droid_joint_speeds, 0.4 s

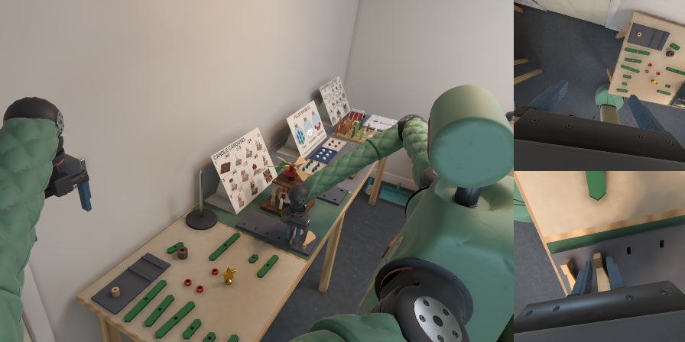R joints 81 75 -117 117 -109 58 135, 552 -453 42, 0 5 -100, 100 3 0, 26. L joints 111 58 -93 103 104 -102 45, 742 363 574, 0 0 -100, 0 -100 0, 110. Torso joints 771. Base. Camera 129 680 1051, 41 -76 -50, -86 -51 6

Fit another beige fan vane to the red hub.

[-0.03, -0.02, 0.00, -0.02, -0.02, -0.03, 0.01, 0.77, 0.00, 0.00, 0.00, 0.00, 0.00, 0.00, 0.00, 0.00, 0.000, 0.000, 0.000, 0.000]
